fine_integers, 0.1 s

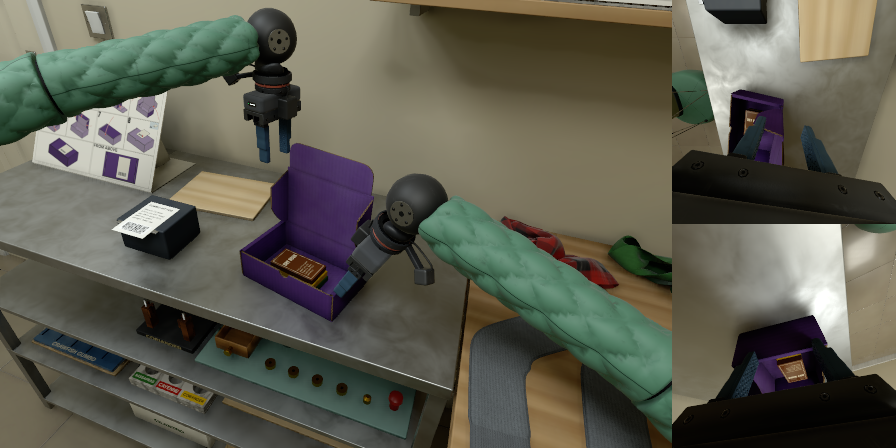R 764 -2 74, 9 42 -90, -97 24 1, 75. L 893 217 222, -2 0 -100, 98 -22 -2, 50. Base. Camera 242 -136 563, 78 26 -57, 35 -94 5
76375,-244,7399,-17058,21868,3959,7502,89258,21702,22175,-24406,-19602,250,5002,0,0,0

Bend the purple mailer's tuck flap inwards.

76386,-52,5889,-17274,21870,3663,7511,89215,20749,22225,-24390,-19572,152,5002,0,0,0
